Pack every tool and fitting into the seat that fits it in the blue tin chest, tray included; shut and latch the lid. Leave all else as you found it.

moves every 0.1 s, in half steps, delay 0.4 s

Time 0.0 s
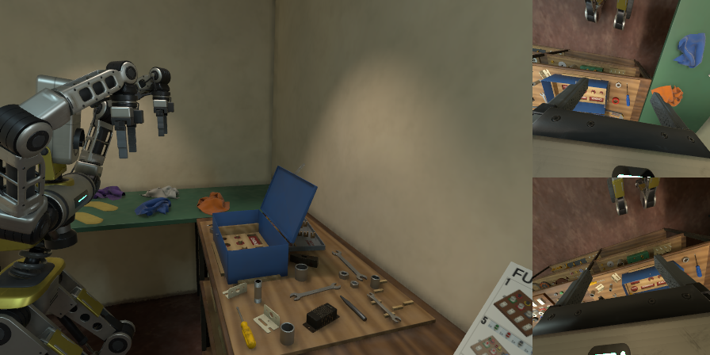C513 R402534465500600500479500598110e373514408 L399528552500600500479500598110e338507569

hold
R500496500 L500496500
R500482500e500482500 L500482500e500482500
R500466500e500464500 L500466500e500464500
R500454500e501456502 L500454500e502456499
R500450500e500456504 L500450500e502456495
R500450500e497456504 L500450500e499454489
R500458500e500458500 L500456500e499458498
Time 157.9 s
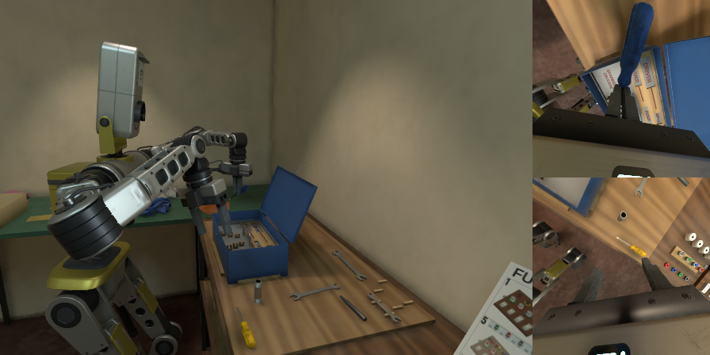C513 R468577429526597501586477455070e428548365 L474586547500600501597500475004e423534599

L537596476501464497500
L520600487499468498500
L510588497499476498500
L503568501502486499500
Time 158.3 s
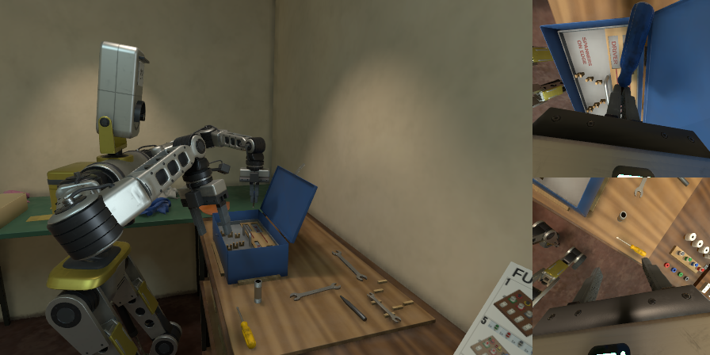C513 R468577429526597501586477455070e428548365 L490591533499600500600501503004e439533583

L499538503
hold
hold
L500498500500500500500
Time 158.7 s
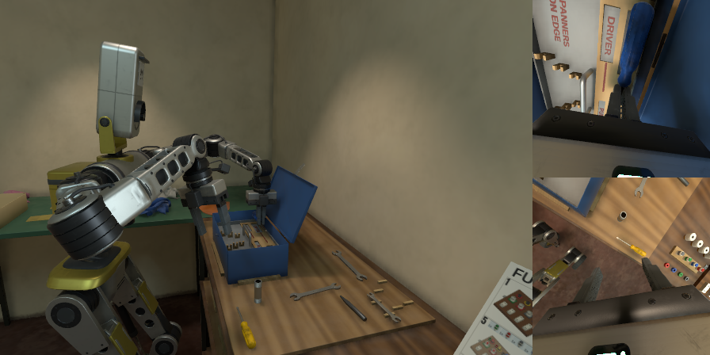C513 R468577429526597501586477455070e428548365 L496611529500600500596500527004e445541578

L500500500
L499502503
L499504503
L501506502
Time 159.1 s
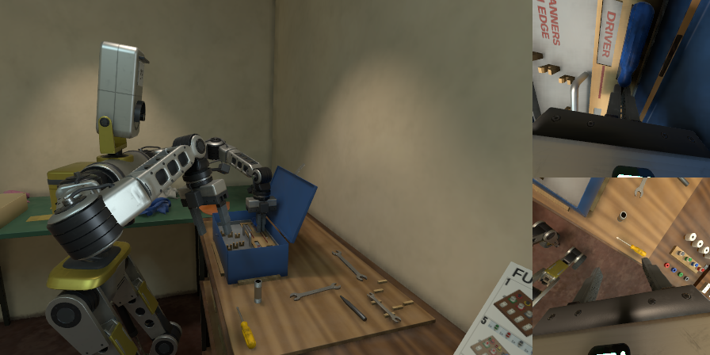C513 R468577429526597501586477455070e428548365 L496616529500600500596500529004e446544578

L501510502
L500512500
L500512500
L500508500
hold
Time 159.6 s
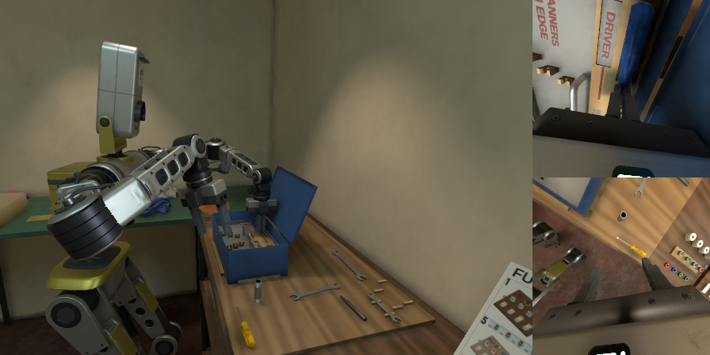C513 R468577429526597501586477455070e428548365 L496617530500600500596500529004e446544578

hold
R500500500500500500471 L498504501498500501510
L498504501498500501509
L500502500501500502500
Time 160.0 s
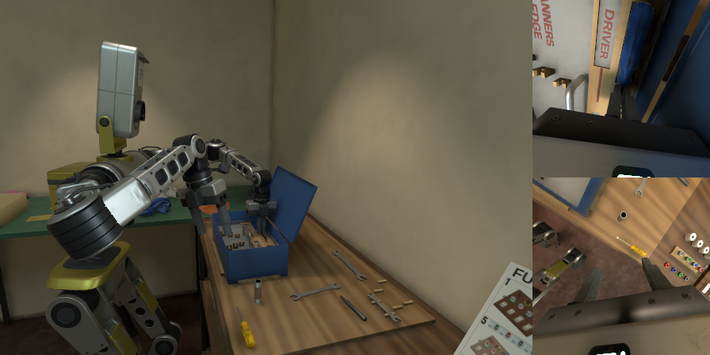C513 R468577429526597501586477455070e428548365 L496619530501600500596499529004e446545578

hold
R510510506506502499500 L501490497499502498500
R525526514515504494500 L501466493495508496500
R538542521522508491500 L500448482492516493500
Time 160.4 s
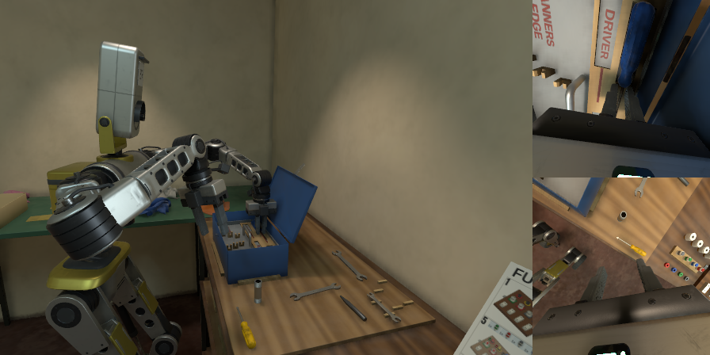C513 R468577429526597501586477455041e428548365 L496619530500600500596500529013e446545578

R545552526527510488500 L498448470488524490500
R552556529531510486500 L495454457485530490500
R552556529532508488500 L494458451485530488500e495484503
R551556527533508489500 L493464445486530487500
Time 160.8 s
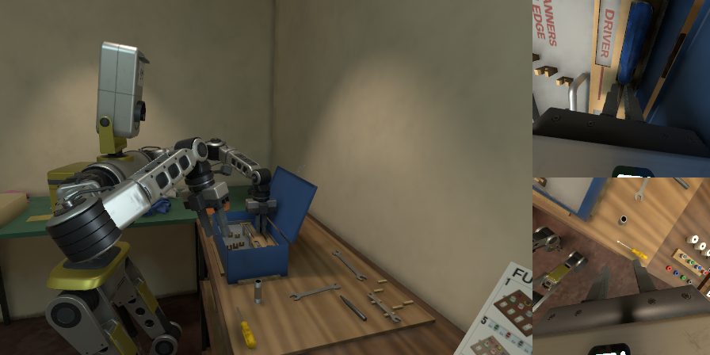C513 R472581431529596508585479451041e426551364 L496615528502600498597498525013e444543579

R551556527535510488500 L492466443487530484500
R549558528535508488500 L492468443487530484500
R546558528534508491500 L492470443487528484500
R539558522530506493500 L493472440489528483500
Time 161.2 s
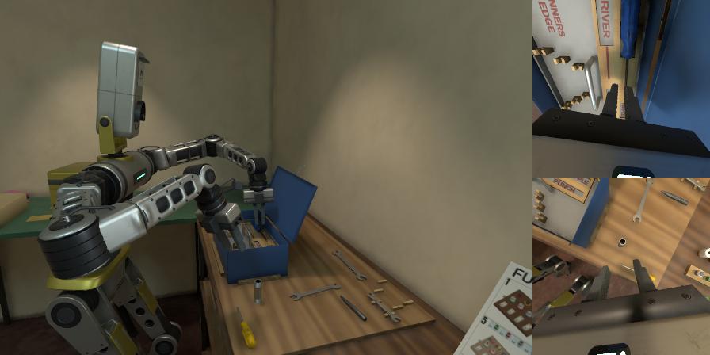C513 R483593437538589526579484441041e423557362 L495605519510599486600491504013e443539580

R528556515526504493500 L493472440488528481500
R516542509518504495500e498510501 L491472441488528481500
R505520504e501502502 L491474441490528481500
L491474441491528478500
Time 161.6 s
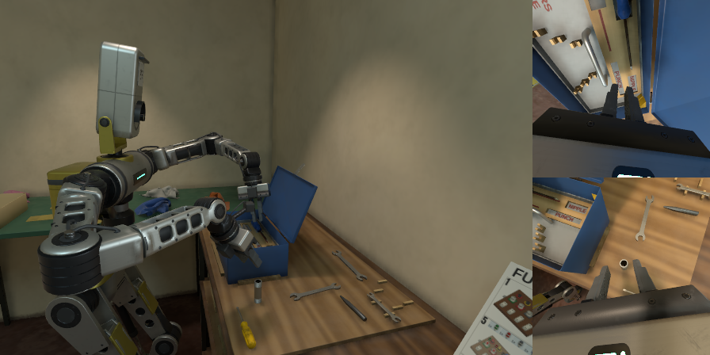C513 R492605442545578543575493434041e422562362 L493598508516596476597480486013e443539580

R500500500 L491472441491526478500
L491472441492526477500
L493472440492526477500
L493472440491524475500
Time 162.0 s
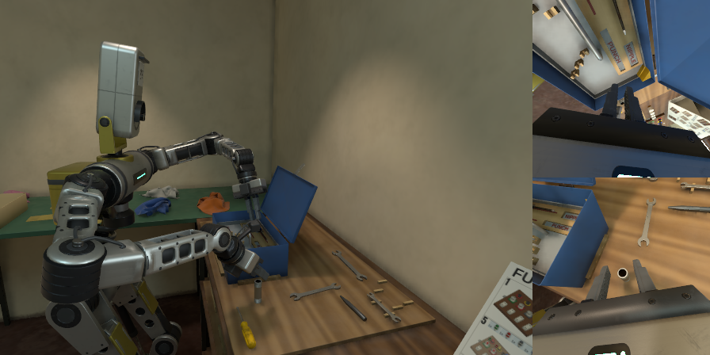C513 R496614445548571551573500431041e422565363 L492592494523590464588465468013e445538578

L491472441493524474500e508490480
L492470443493524474500e508490477
L493472445494522476500e508492477
L494480458495516482500
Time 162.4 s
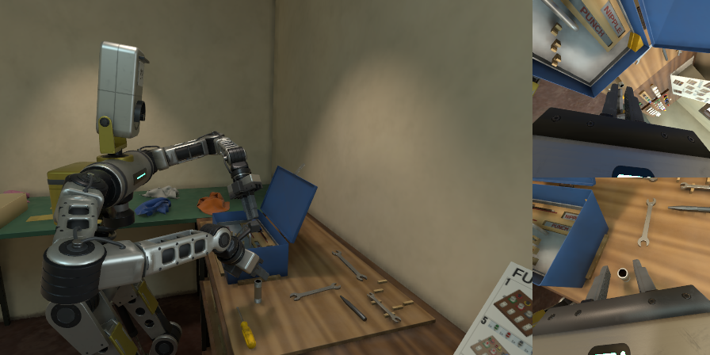C513 R496614445548571551573500431041e422566363 L490586481530583453572448454013e447538574

L497490481497506490500
hold
L500500500500500500500
hold
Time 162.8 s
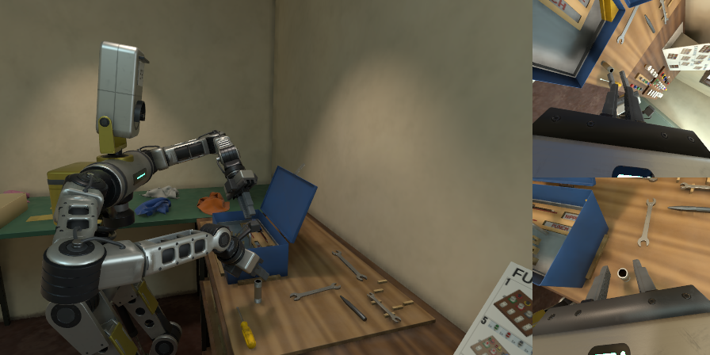C513 R496613445548571551573500431041e422566363 L488580468536574443551434445013e449536569

hold
R499514498
R497528499
R497536499
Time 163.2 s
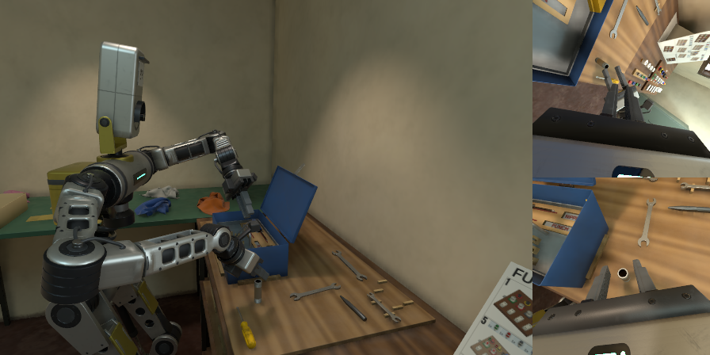C513 R496613445548571551573500431041e422566363 L488578466537572441547431445013e449536568

R498538501
R498538501
R500532500
R500524500
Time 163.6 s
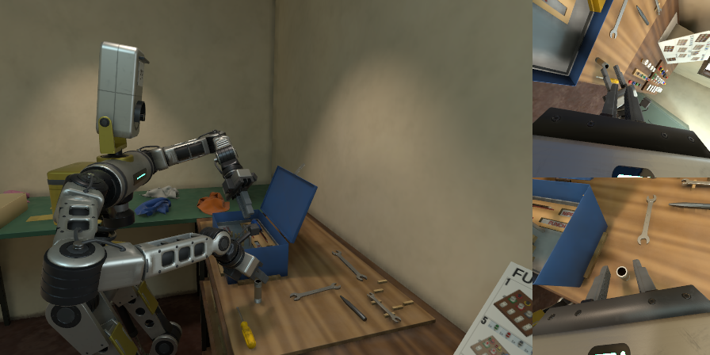C513 R496617444548571551573500431041e422567363 L488578466537572441547431445013e449536568

R499516498
R499508498
R500502500
hold
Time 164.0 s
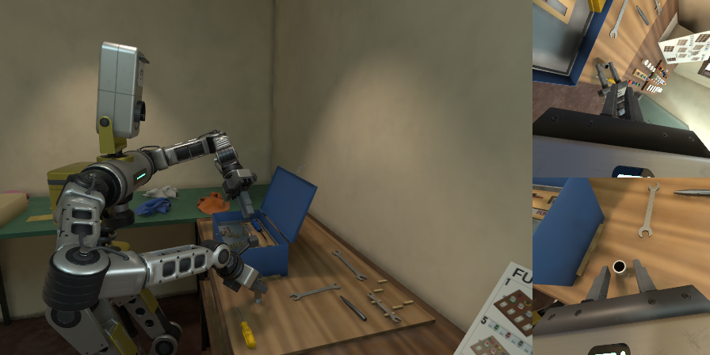C513 R496625445548571551573500431041e422570364 L488578466537572441547431445013e449536568

hold
R500500500500500500460
hold
hold
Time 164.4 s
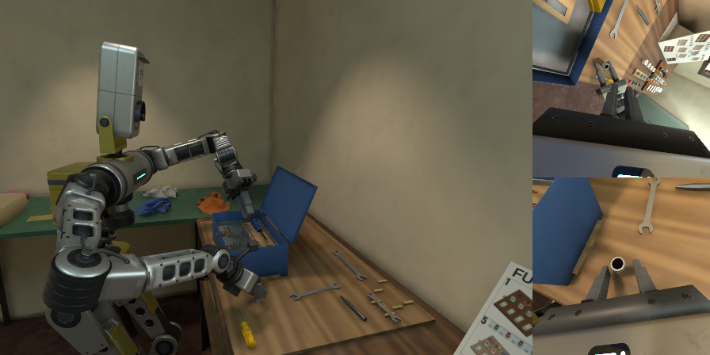C513 R496627444548571551573500431041e422570364 L488578466537572441547431445013e449536568

hold
R501488502503498501500
R499470503508494502500
R497456506514490506500
R495454512521486509500
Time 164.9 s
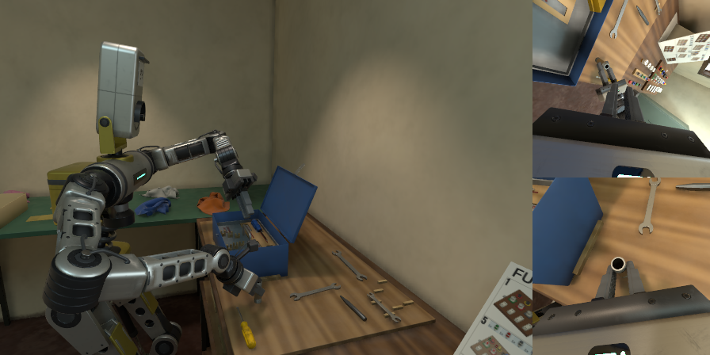C513 R496627444548571551573500431020e422570364 L488578466537572441547431445013e449536568

R497452515525484509500
R496452518528482510500
R495452521528482510500
R494452523528480510500
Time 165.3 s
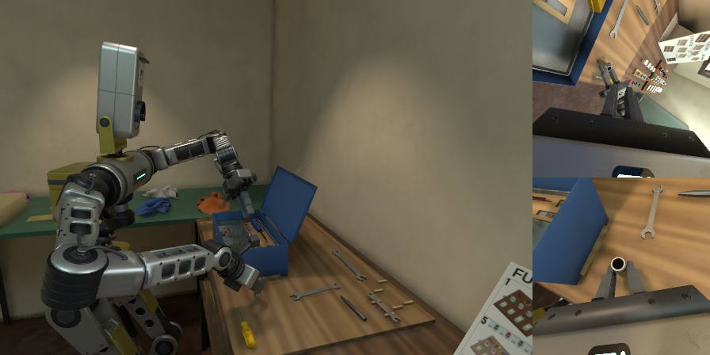C513 R495621445544569557576506435020e422568363 L488578466537572441547431445013e449536568

R494452523528480510500
R493454522527480513500
R493452522527480513500e521508514
R495452521526482511500
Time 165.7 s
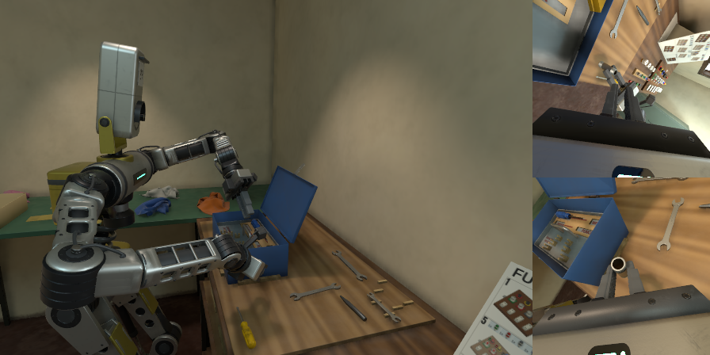C513 R494611449531558575582524448020e422568363 L488578466537572441547431445013e449536568

R495452521526482511500
R493454522527480513500
R495454521524480512500
R495452521524480512500
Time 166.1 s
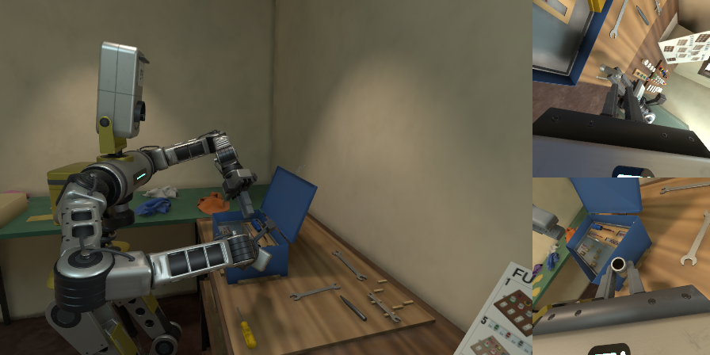C513 R493600454513543589586540468020e425571366 L488578466537572441547431445013e449536568

R495462516521484509500
R497484506
hold
hold
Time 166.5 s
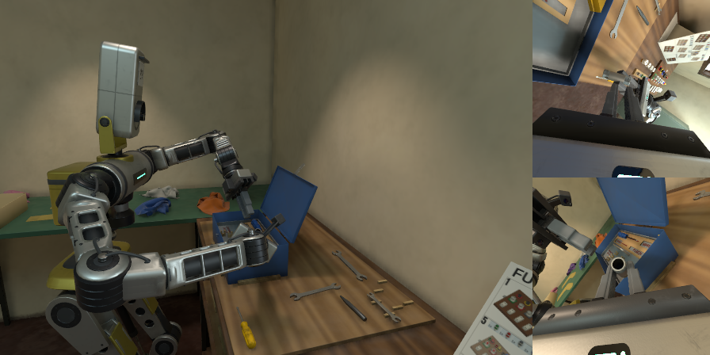C513 R492588459494523597584553492020e432575372 L488578466537572441547431445013e449536568

hold
L501500502500500500540
L500500500500500500540
L500500500500500500540
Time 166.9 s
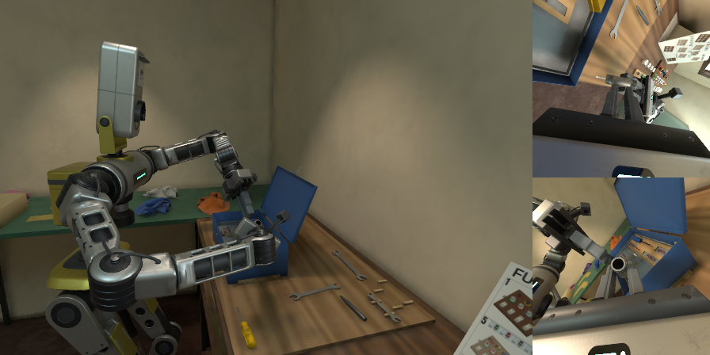C513 R491585460489516598583556500020e433576373 L488578466537572441547431445013e449536568

L500500500500500500524
hold
hold
L502506495
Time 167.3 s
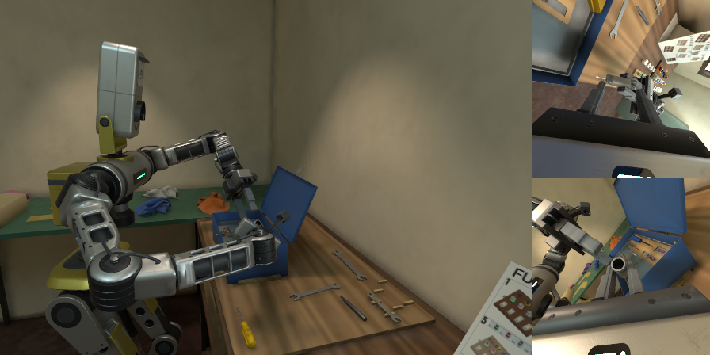C513 R491585460489516598583556500020e433576373 L488578466537572441547431445066e449536568

L509518486
L514526479503502501500
L515528476
L512524480
L508518485
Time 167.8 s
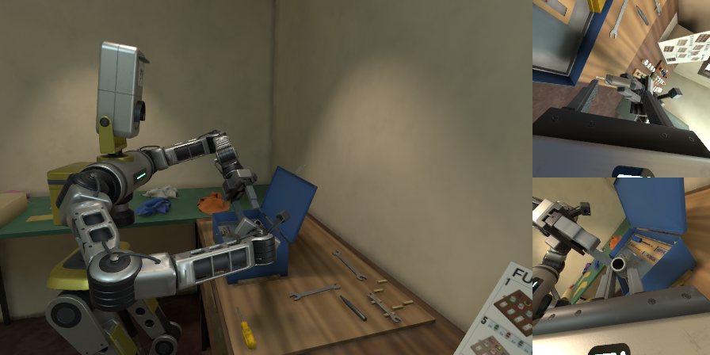C513 R491585460489516598583556500020e433576373 L488579466537572441547431445078e449536567

L505512493
L503506496
hold
hold
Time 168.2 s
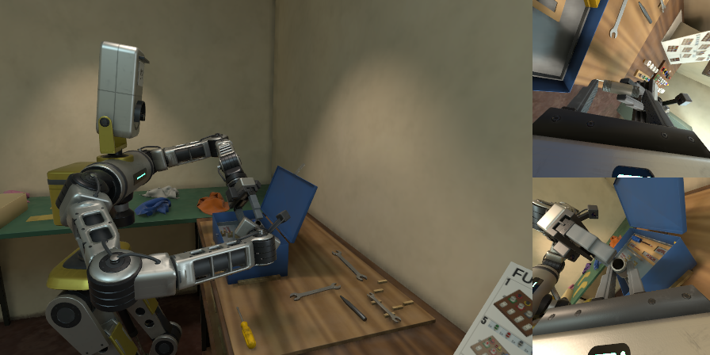C513 R491585460489516598583556500020e433576373 L491585461536573442547432444078e452539562

hold
L500498500500500500460
L500498500500500500460
L500500500500500500460
L500500500500500500490
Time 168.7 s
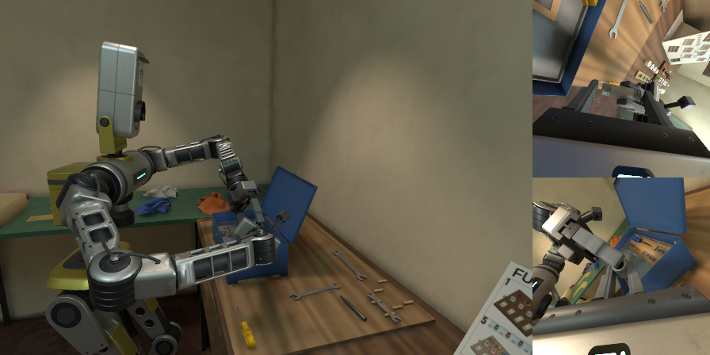C513 R491585460489516598583556500020e433576373 L492586460536573442546432444078e453540561

L500500500500500500490
L500500500500500500490
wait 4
R500500500500500500510
R500500500500500500507
hold
hold
R502500490496500497500
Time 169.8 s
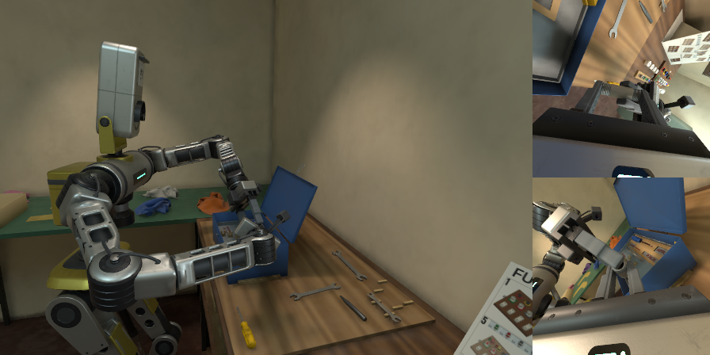C513 R491585460489516598583556500020e433576373 L492586460536573442546432444064e453540561

R504500473490498494500
R504500461483498489500
R502504461475498484500
R501510463471496479500 L505504513506500499500
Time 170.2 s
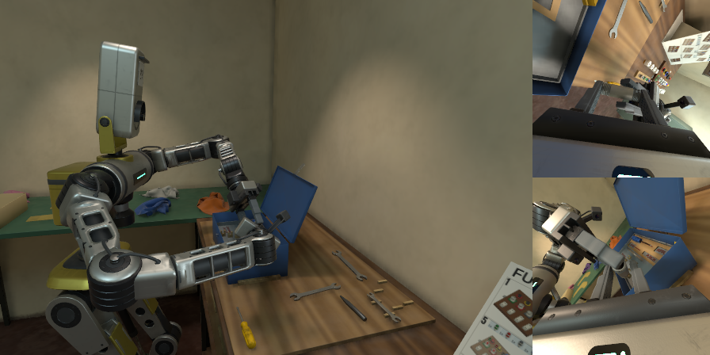C513 R491585460489517598583556500030e433575373 L492586460536573442547432444064e453540561

R501516463468494478500 L513512534518504500500
R499520464469492480500 L523520549527506499500
R499520464469492480500 L526524558533508498500
R497524465469492480500 L527526560533508498500
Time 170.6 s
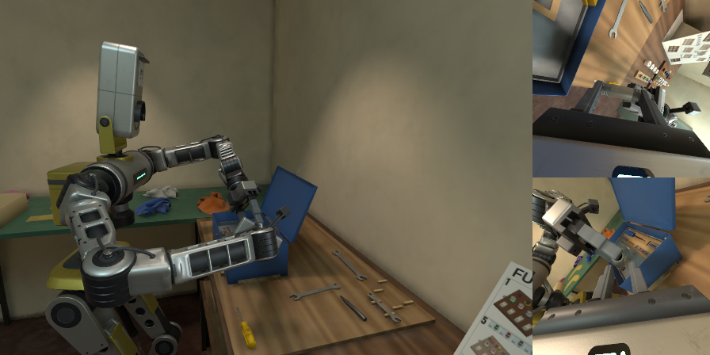C513 R492585453490529595587548495027e432572370 L492586460536573442547432444064e453540561

R496526466467490481500 L527528560534508500500
R495528469468488483500 L526530561535508502500
R494530472468488483500 L525532559535508502500e501490488
R493532474468488483500 L523536556533510503500e503494485
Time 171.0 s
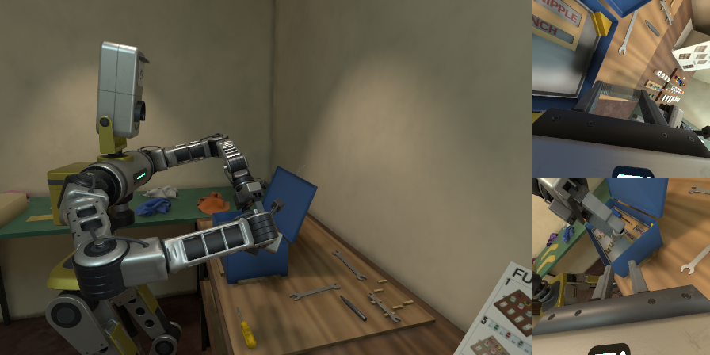C513 R492590444492555583595529490027e431566368 L497591471535584457543445428064e452538562

R493532474467488486500 L522540554533510503500
R493534474467486486500 L519548549534510505500
R491534475467484486500 L517554541532510506500
R494534476468484487500 L510554528528508506500
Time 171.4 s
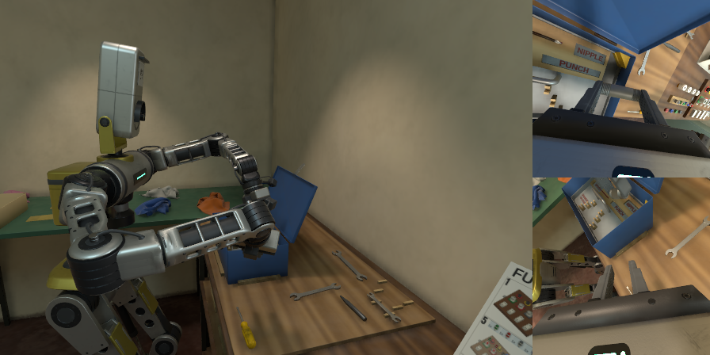C513 R491596438494572569598516492027e430564367 L502597483532592476539464415064e452537560

R494532476468486490500 L504552516522506504500
R492532477468484490500 L502538508515504503500
R492532477468484490500 L501518502
R493532479466484491500e510494506
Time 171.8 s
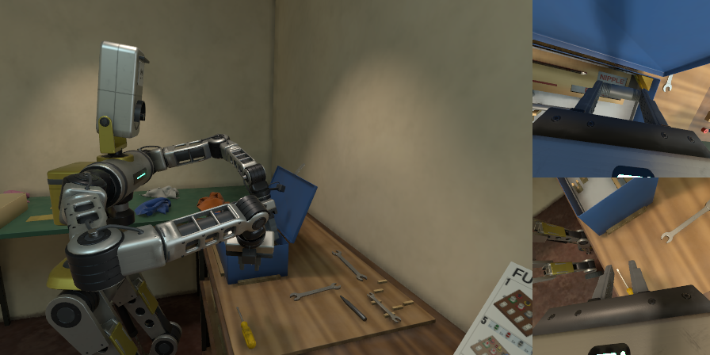C513 R489604432497589546600502502027e430562367 L507609494527596499532491406064e455540553

R493532479467482493500e514492509
R494532480468482494500
R494532480466482495500
R495534482469484496500
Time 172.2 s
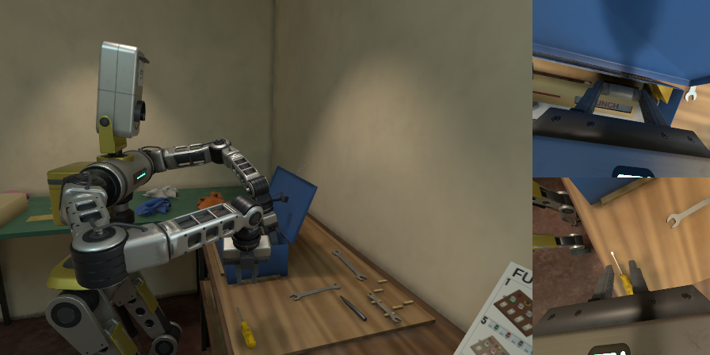C513 R488611426500597522599496514027e432561368 L507616496525597508529500404064e456542549

R497536486474488498500
R498530492483492498500
R499514498493496499500
hold
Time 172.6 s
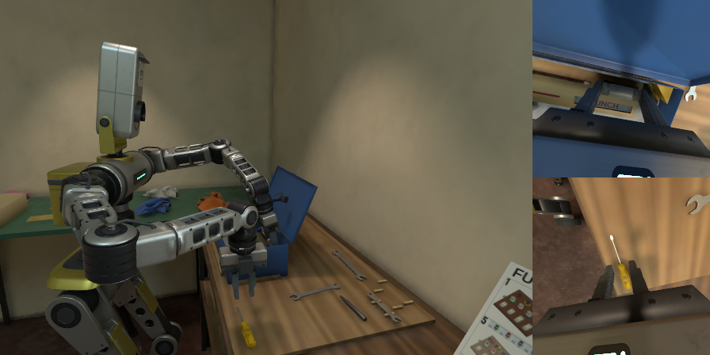C513 R486618423503600500596497527027e435561370 L507616496525597508529500404064e455543550

hold
R500500500
hold
L500502500
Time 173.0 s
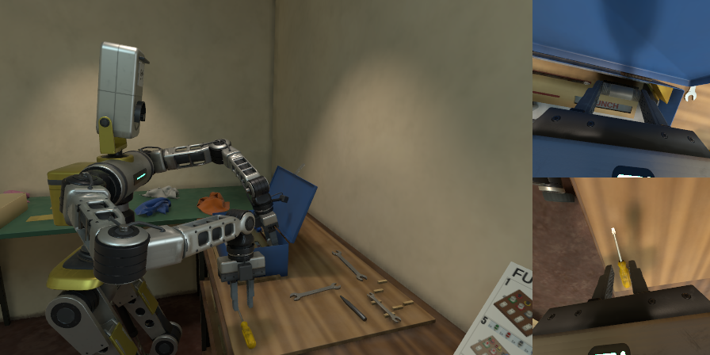C513 R486623421505599487594500534027e437563373 L507616496525597507529500404064e455543550

L500506500
L500510500
L500512500
L500512500
L500510500
hold
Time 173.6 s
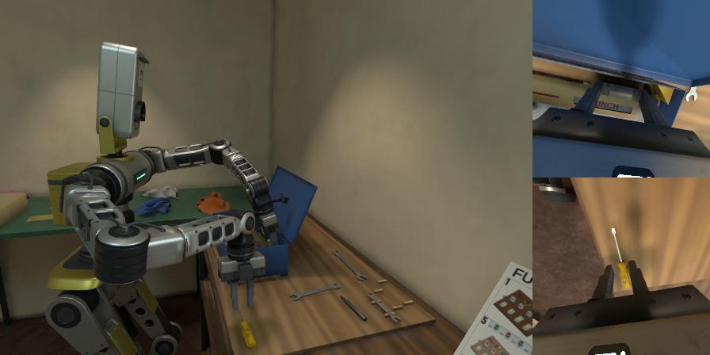C513 R486623421505599487594500533027e437563372 L507617496525597507529500404064e456543550

hold
R500516500500502500497
R498532501500504500500
R498538501
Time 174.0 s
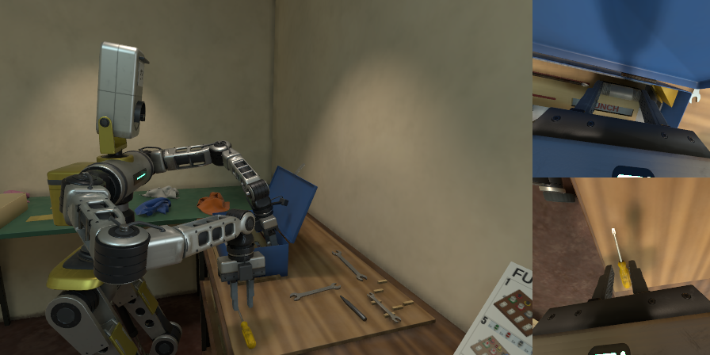C513 R486623421505599487594500533027e437563372 L507619496525597508530500404064e456544549

R499536503
R501530502
R500522500
hold
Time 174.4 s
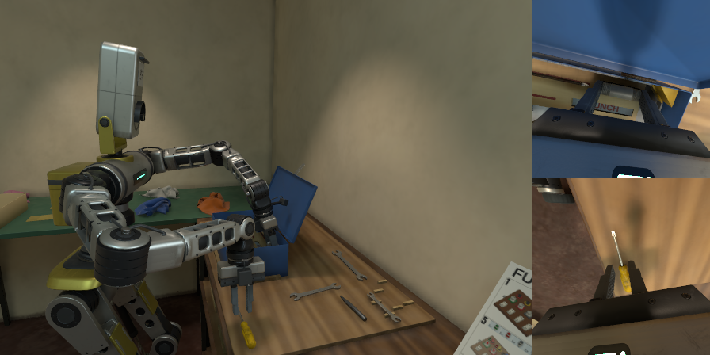C513 R486629421504599487595500532024e437565373 L507619496525597508529500404064e456544549

hold
R500500500
hold
R500500500500500500476 L499502498500500500510
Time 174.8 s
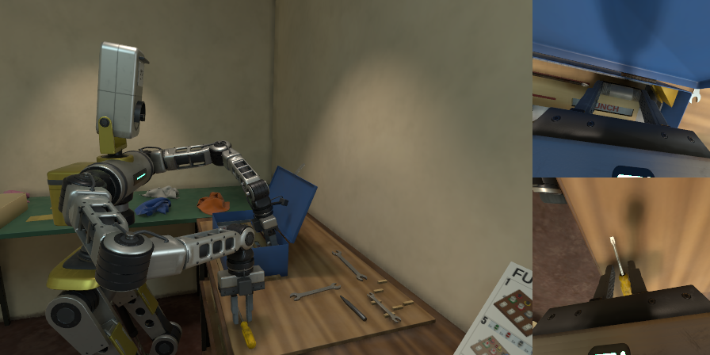C513 R486634421504599487595500532024e438567374 L507619496525597508529500404064e456544549

L499502498500500500506
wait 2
R500496500500502500500 L500498500
R502478504500508500500 L499474503498496501500
R500458509502514499500 L496444509497490499500
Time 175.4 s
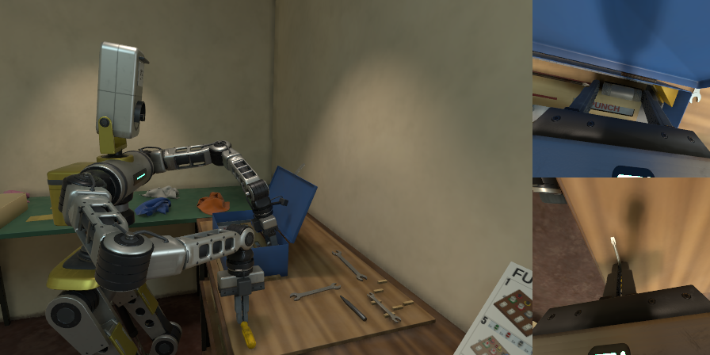C513 R486634421505599487595500532004e437567373 L507619496525597508529500404070e456544549

R500450521503524496500 L484424522495482498500
R500454530504534495500 L469418535492476498500
R501458536505538497500 L456424550490472498500e468444567
R501462540504536498500 L447436562490472498500
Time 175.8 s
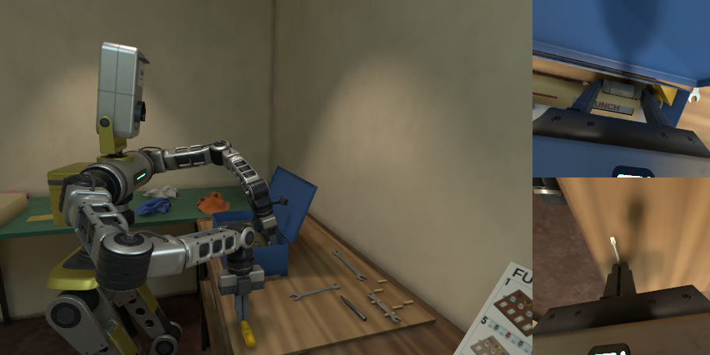C513 R486632421504599487596500529004e438566374 L507617496524597508530500405070e456543550

R502466542504536498500 L440448570490472498500
R501468545505538497500 L437458574491472500500
R501468545505538497500 L436464575491472500500
R500470547504536498500 L434468576491472500500
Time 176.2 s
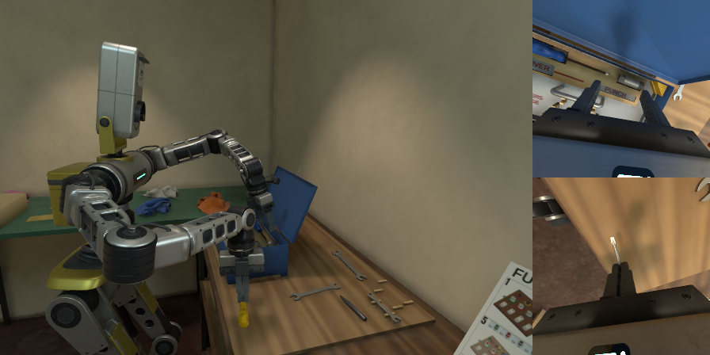C513 R486620428504599490600497503004e441564377 L499598505525597506548492413070e448530565

R500472547504536498500 L433468578491472500500
R500472547504536498500 L433468578491470500500
R500474547504536498500 L434468576491470500500
R500474547504538498500 L434468576491472500500
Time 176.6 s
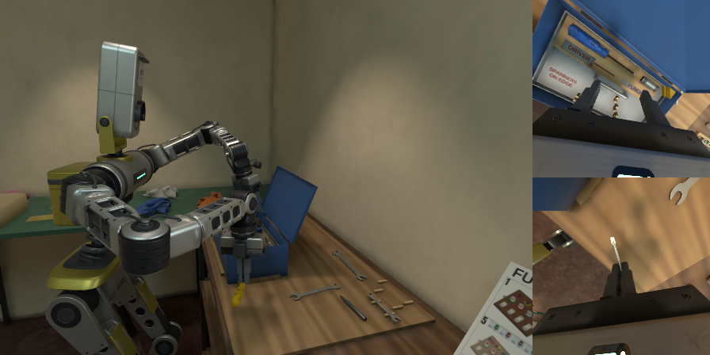C513 R486613438503600492597495474004e447563382 L485589521526597504565485426070e435526584

R501474549504538498500 L438472571491474500500e413522557
R501474549504536500500 L449476561494478501500e424522545
R501476549504536500500 L470486536496488502500
R501478549504538500500e520482537
